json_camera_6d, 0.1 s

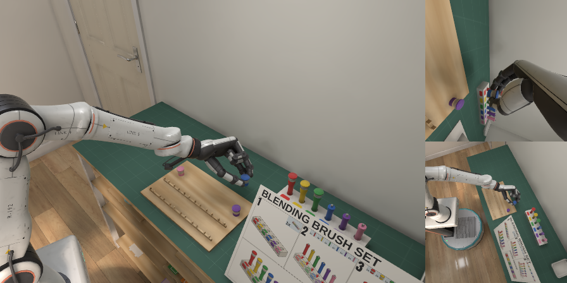R 102 123 1014, 70 71 2, 51 -52 69, 21, tips 23 48 175, 33 89 177, 9 91 178, -14 61 79, -31 60 72. Camera 856, -4 -79 -62
{"arm": {"position": [0.102, 0.123, 1.014], "rotation": [-0.502, 0.473, 0.724, 0.505, -0.519, 0.689], "gripper": 0.021, "thumb": [0.023, 0.048, 0.175], "index": [0.033, 0.089, 0.177], "middle": [0.009, 0.091, 0.178], "ring": [-0.014, 0.061, 0.079], "little": [-0.031, 0.060, 0.072]}}

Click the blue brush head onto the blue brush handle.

{"arm": {"position": [0.149, 0.120, 0.987], "rotation": [-0.468, 0.461, 0.754, 0.557, -0.508, 0.657], "gripper": 0.006, "thumb": [0.024, 0.071, 0.167], "index": [0.032, 0.079, 0.174], "middle": [0.009, 0.076, 0.172], "ring": [-0.014, 0.062, 0.079], "little": [-0.030, 0.059, 0.073]}}
